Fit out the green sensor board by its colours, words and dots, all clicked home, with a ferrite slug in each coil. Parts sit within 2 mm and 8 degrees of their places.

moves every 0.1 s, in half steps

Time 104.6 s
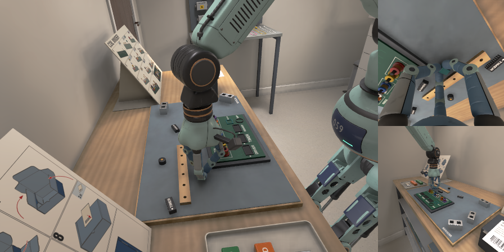C531 R502592354500600500404500471008t500492642i513503645m487503645e565476381

R528500476
R524500480
R515500487
R509500493
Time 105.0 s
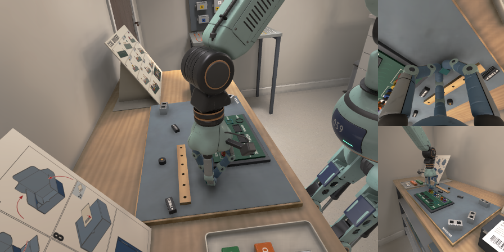C531 R507592350500600500404500471008t500492642i513503645m487503645e567474379

hold
hold
Rt500501500i489498495m510498495
Ri495499498m505499498
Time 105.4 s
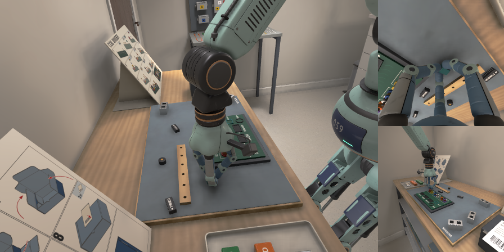C531 R507592350500600500404500471008t500491643i513503645m487503645e567474379

Rt500499500i501500500m499500500
Rt500497500i502501500m498501500
Rt500495500i504503500m496503500
Rt500485502i511509501m488509501
